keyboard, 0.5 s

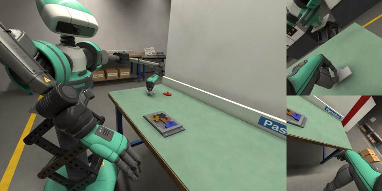R -68 312 255, 0 100 0, 100 0 -4, 96, tips 15 -12 123, 21 106 124, 4 106 125, -13 107 122, -28 104 102. L 69 378 1064, 0 100 1, 78 0 63, 2, tips 15 -33 124, 16 -57 125, 6 -44 66, -10 -40 59, -21 -39 53. Base. Camera 424, 1 38 93, 100 -3 0

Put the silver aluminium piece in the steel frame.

L> d6 r40 s71 q30 l1 x2 middle 0 -1 -2 ring 0 -1 -1 little 0 -1 -1
